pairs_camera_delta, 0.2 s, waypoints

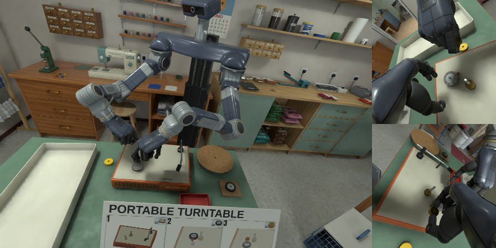R -259 84 712, -15 82 55, 98 21 -6, 8, tips 17 31 106, 18 63 108, 7 45 63, -10 43 56, -22 42 51. L -152 132 661, -16 82 55, 93 -7 37, 54, tips 15 -14 125, 24 -82 126, 6 -84 125, -10 -40 66, -21 -39 59. Base. Camera 634, 14 -82 -56

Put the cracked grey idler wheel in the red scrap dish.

R: position x=-21 y=-30 z=+9 rotation rx=+0.4 ry=+0.0 rz=-0.1 grip=-8 thumb thumb_x=+0 thumb_y=+5 thumb_z=-3 index index_x=+1 index_y=-8 index_z=-3 middle middle_x=+0 middle_y=-1 middle_z=+0 ring ring_x=+0 ring_y=+0 ring_z=+0 little little_x=+1 little_y=-1 little_z=+1 | L: position x=-37 y=+4 z=+14 rotation rx=-0.3 ry=-0.5 rz=+0.6 grip=+5 thumb thumb_x=+0 thumb_y=+4 thumb_z=+0 index index_x=+0 index_y=-2 index_z=-1 middle middle_x=+0 middle_y=+0 middle_z=+0 ring ring_x=+0 ring_y=+0 ring_z=+0 little little_x=+1 little_y=+0 little_z=+1 | base forward=+0 left=+0 turn_left=+0.0
